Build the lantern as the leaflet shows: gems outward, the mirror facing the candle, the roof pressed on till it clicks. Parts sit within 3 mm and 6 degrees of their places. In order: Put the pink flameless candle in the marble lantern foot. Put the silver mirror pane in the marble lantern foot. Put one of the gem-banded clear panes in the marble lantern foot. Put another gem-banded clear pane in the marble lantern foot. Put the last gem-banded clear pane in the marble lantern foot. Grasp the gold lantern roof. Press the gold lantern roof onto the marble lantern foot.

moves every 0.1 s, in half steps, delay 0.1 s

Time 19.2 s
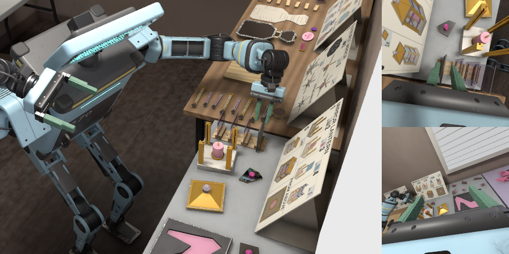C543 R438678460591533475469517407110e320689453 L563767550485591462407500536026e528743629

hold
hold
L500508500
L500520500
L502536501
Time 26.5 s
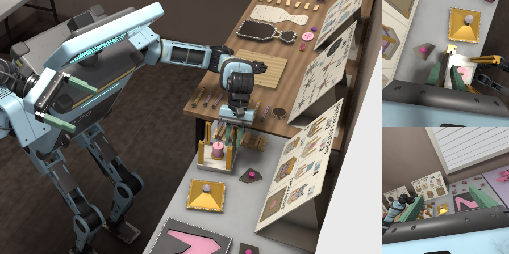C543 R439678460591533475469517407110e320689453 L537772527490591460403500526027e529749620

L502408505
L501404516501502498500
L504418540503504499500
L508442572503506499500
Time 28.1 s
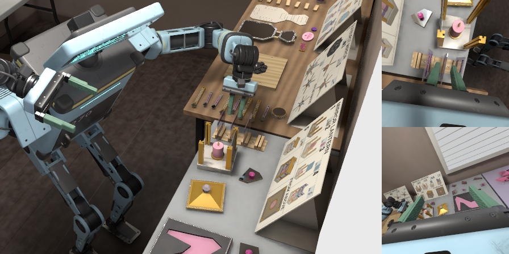C543 R438678460591533475469517407110e320689453 L540768559486593465407500536027e521739647

hold
L500508500
L500520500
L500536500501500498500
L501546498
L498544499
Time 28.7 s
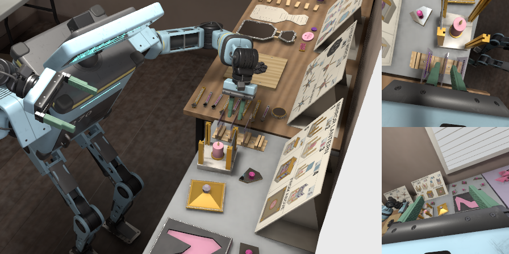C543 R438678460591533475469517407110e320689453 L540772559487593465407500536027e521740648

L498536499
L500526500
L500516500
L500508500
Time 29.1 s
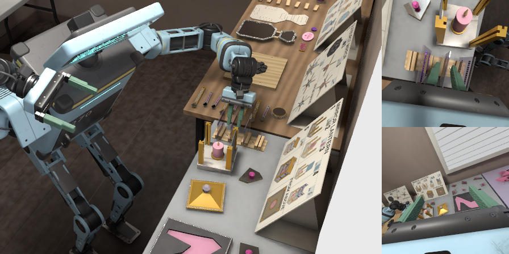C543 R438678460591533475469517407110e320689453 L540780559487593466407501536027e519742649

hold
hold
L500500500500500500474
hold
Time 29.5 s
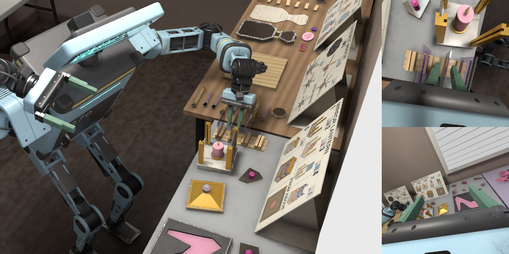C543 R438678460591533475469517407110e320689453 L540781559487593466407501536027e519742649

hold
hold
hold
hold
hold
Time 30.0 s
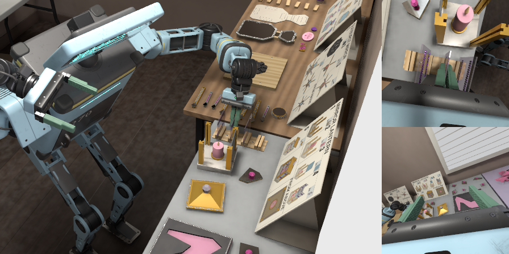C543 R438678460591533475469517407110e320689453 L540781559487593466407500536004e519742649

hold
L503484499
L503464499
L501434498
L501412498
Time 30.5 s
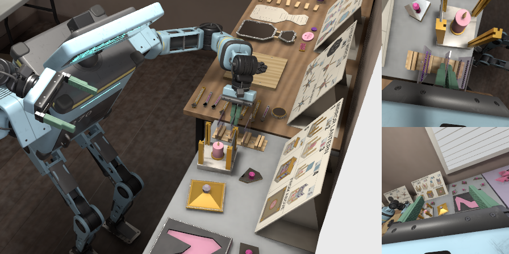C543 R438678461591533475469517407110e320689453 L540776559486593466407500536004e520742648

L500398500
L496394498e519476471
L486398488502498501500e523472464
L472404475500494500500e526478448
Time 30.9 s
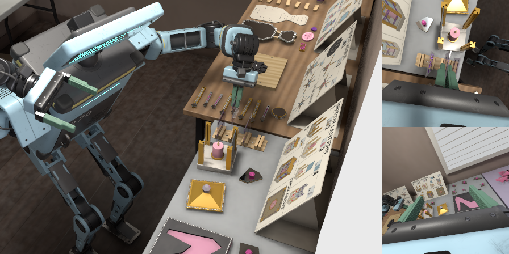C543 R439677461591533475469517407110e320689453 L540754559487593465407501536004e523737644

L455420457500494500500e528484436
L441436443499494502500e525474437
L432458436501492503500e522470444
L427476432499492502500e519480436
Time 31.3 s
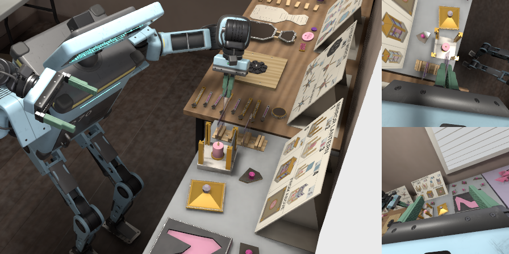C543 R439678460591533475468517407110e320689453 L529738549488593465405500531004e529732632

L427502432499494502500e516498438
L435522438499494502500e510504445
L456534459
L477538479
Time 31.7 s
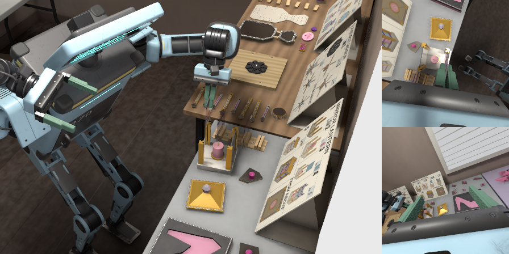C543 R438678460591533475469517407110e320689453 L514740534490593465404499526004e532731617

L492534494
L498526499
L502514501
hold
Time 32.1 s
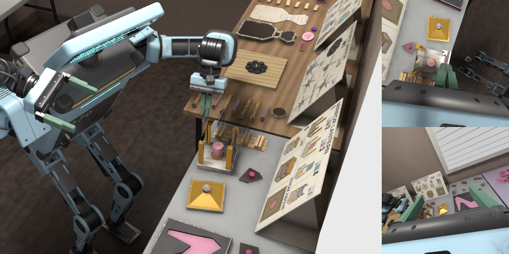C543 R439678461591533475469517407110e320689453 L513746534489593465404499526004e532734618

L500500500
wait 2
L499514497
L497528496502500501500
L499528497
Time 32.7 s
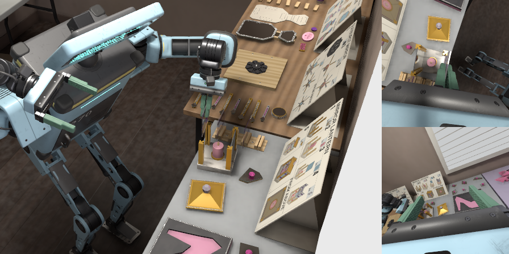C543 R438678460591533475469517407110e320689453 L513748533489593465404499526004e531735618

L498518499
L500514500
L500514500
L500510500
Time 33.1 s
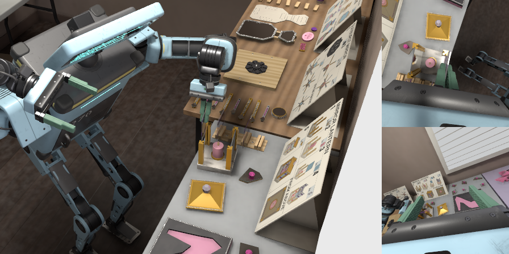C543 R438678460591533475469517407110e320689453 L513752533489593465404499526004e531737619

hold
hold
hold
L500510500
L500522500
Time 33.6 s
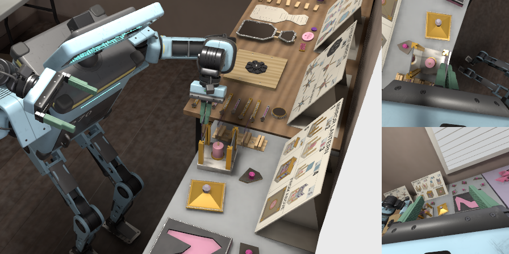C543 R438678460591533475469517407110e320689453 L513753533489593465404499526004e531737619

L500542500
L500556500
L499566502
L501566503
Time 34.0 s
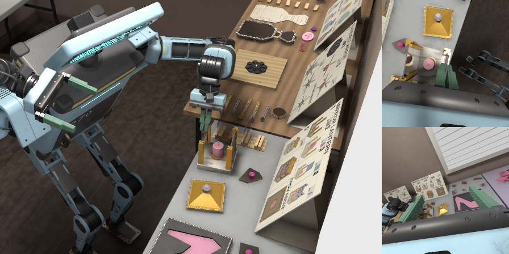C543 R438678460591533475469517407110e320689453 L513763533489593465404498526004e530741622

L502556501
L500544500
L500530500
L500518500
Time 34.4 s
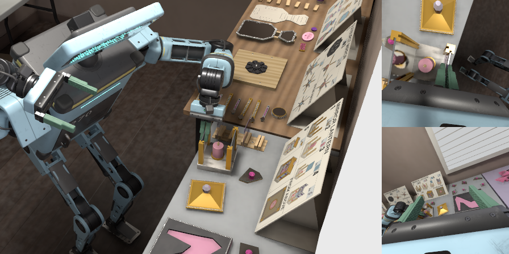C543 R438678460591533475469517407110e320689453 L513774533489593466404498526004e528746625

L500508500
hold
L500504500
hold
L500500500500500500500
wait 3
L500500500500500500522
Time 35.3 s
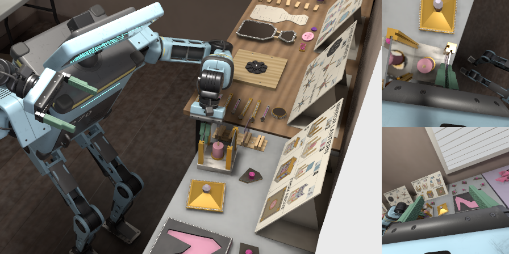C543 R438678460591533475469517407110e320689453 L513776533489593465404499526004e528747626

hold
hold
hold
hold
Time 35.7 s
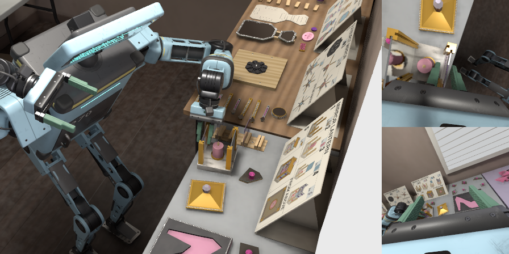C543 R438678460591533475469517407110e320689453 L513776533489593465404499526026e528747626

L500488500
L500472500
L500442500
L500416500
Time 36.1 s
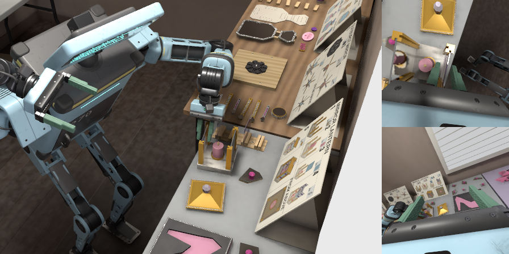C543 R439678460591533475469517407110e320689453 L513771533489593465404499526026e528746625

L504404509
L511406522500502500500
L526426547500504500500
L538452571500508500500
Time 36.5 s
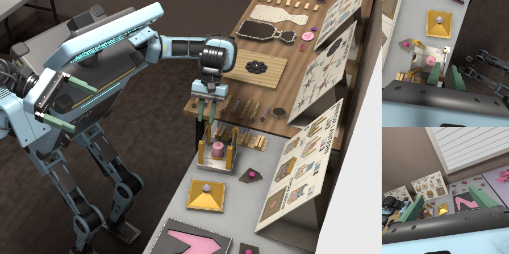C543 R438678460591533475469517407110e320689453 L515750538489593465404499528026e530737624

L547486589500508500500
L548514592500508500500
L542542582498508499500
L535562567498508499500
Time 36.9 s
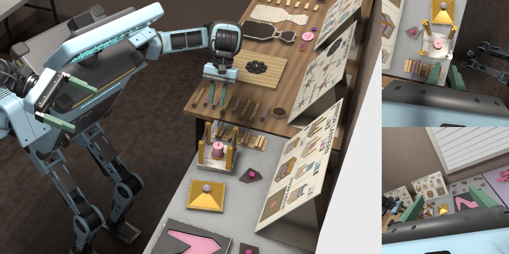C543 R438678461591533475469517407110e320689453 L524750555487593465406499533026e525735639

L524568546500506500500
L514566525
L504552509501502498500
L501534503
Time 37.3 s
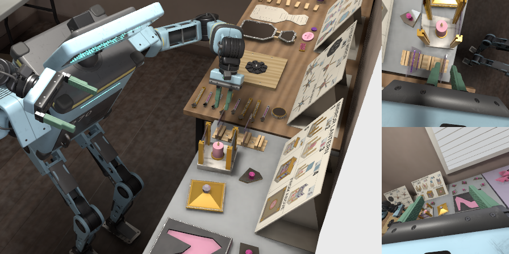C543 R438678460591533475469517407110e320689453 L529764564486593465407499536026e517734654

L499516502
L500506500
L500502500
hold
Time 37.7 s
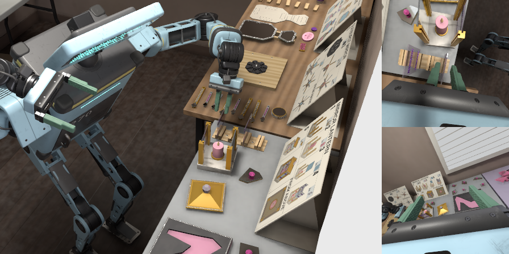C543 R438678460591533475469517407110e320689453 L529767564486593465407500537026e516734655

hold
L500506500
L500516500
L500532500
L500544500
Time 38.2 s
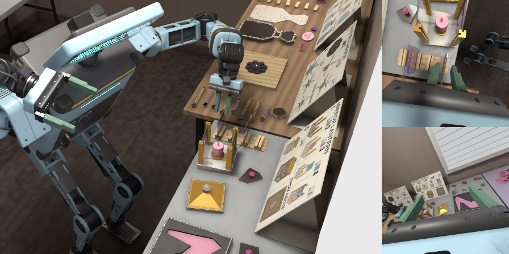C543 R438678460591533475469517407110e320689453 L529769564486593465407500537026e516734656

L500546500
L500540500
L500528500e498494504
L500518500501500498500e499496502
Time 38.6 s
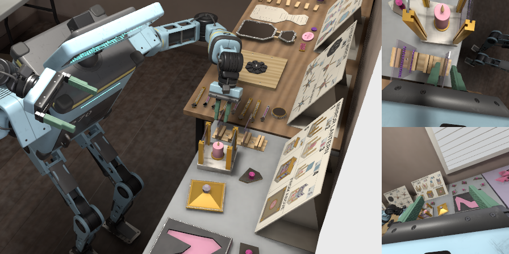C543 R439678460591533475469517407110e320689453 L529779564486593465407500537026e515735657

hold
L500504500
hold
L500500500500500500474
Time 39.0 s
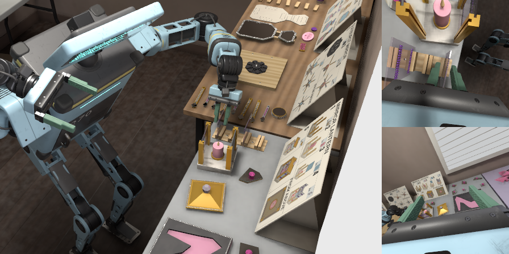C543 R438678460591533475469517407110e320689453 L529781564487593466407501537026e515735657

hold
hold
hold
hold
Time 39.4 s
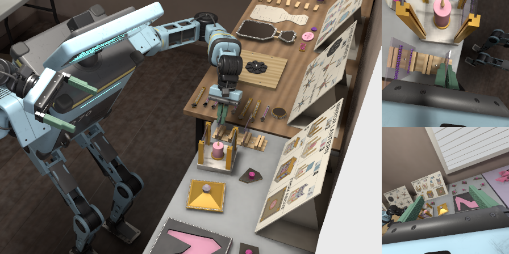C543 R438678460591533475469517407110e320689453 L529781564487593466407500537004e515735657

hold
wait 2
L503482499
L503460499
L502430496498494499500
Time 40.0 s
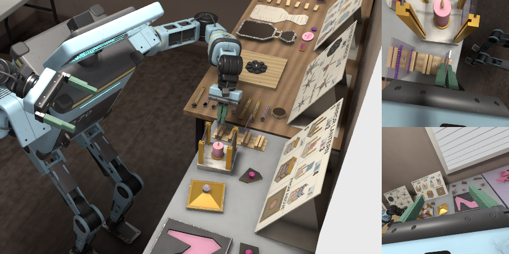C543 R438678460591533475469517407110e320689453 L529779564486593466407500537004e515735656

L503408495499484497500
L501404489500466500500
L500408482502450501500
L500414473499442502500
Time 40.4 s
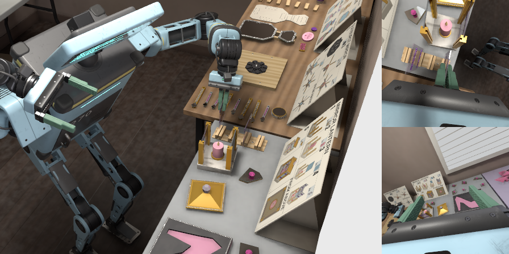C543 R438678460591533475469517407110e320689453 L529762563492593464403501524004e517733654

L501420467500440500500e535490444
L498428459500440500500
L498432452500440500500
L496442442499440502500e539472405
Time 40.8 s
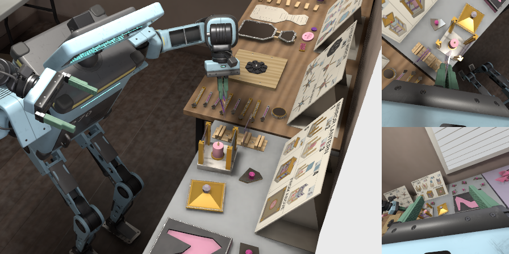C543 R438678461591533475469517407110e320689453 L529742554510593464403500475004e527731637

L494450436499440502500e530448410
L492462431500440500500e521430419
Re502500501 L490472427498438499500e512424419
L489486425498438499500e503424419
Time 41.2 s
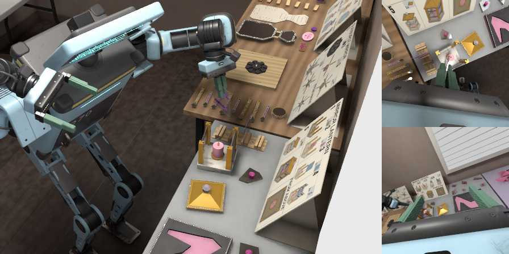C543 R439678460591533475468517407110e320689453 L527733540524593472424500436004e531717619

L489500425498440499500e496428419
L492518428498442499500e490432427
L491536437497444501500e487450428
L493552456497460501500e494488445
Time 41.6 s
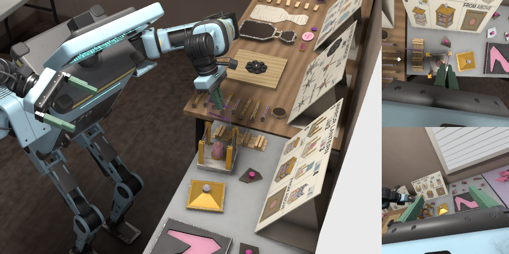C543 R438678460591533475468517407110e320689453 L525734525534593484459500409004e529703602

L496558473500478500500e502516465
L498548490500490500500e505520487
L499532497
L499516502
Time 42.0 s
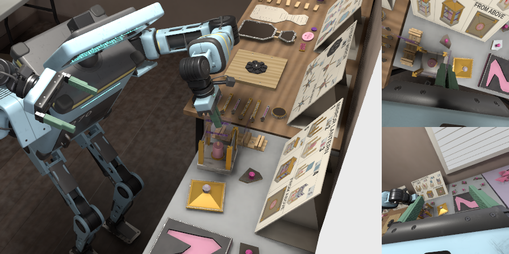C543 R439678460591533475469517407110e320689453 L524745520536593490474499403004e530706597

hold
L500500500
hold
hold
L499512497501500503500
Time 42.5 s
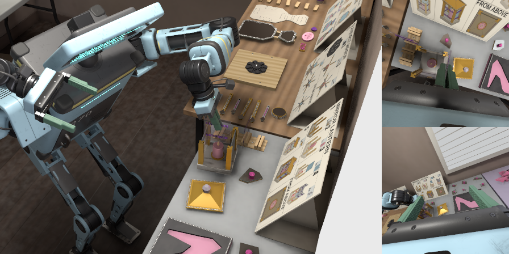C543 R438678460591533475469517407110e320689453 L524746520536593490474499403004e530707597

L497524496
L499526497502500501500
L500518500
L500514500
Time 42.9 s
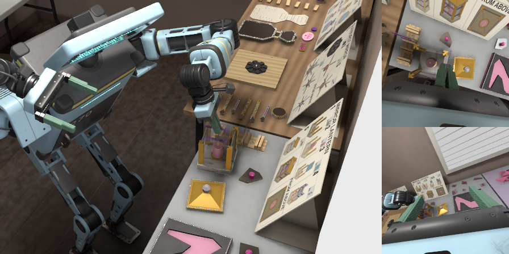C543 R439678460591533475469517407110e320689453 L524750519535593490474500403004e530709596

L500516500
hold
L500504500
hold
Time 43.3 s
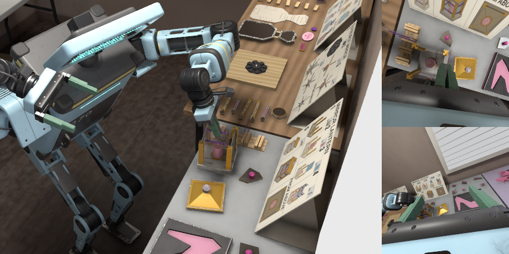C543 R439678460591533475469517407110e320689453 L524753519535593491474500403004e531710596

hold
L500510500
L500524500
L500542500
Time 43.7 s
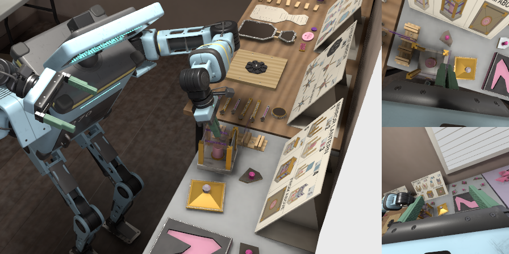C543 R438678460591533475469517407110e320689453 L524753519535593491474500403004e531710596

L499556502
L499564502
L499566502e503526499
L500558500
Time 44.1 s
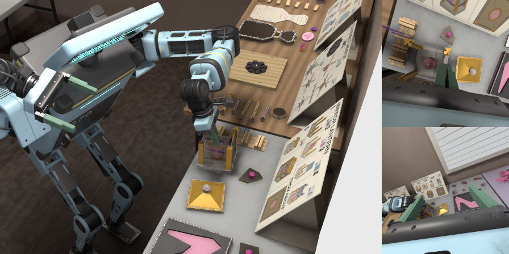C543 R438678460591533475469517407110e320689453 L524765519535593491474500403004e532716596

L500544500
L499530502
L499520502
hold
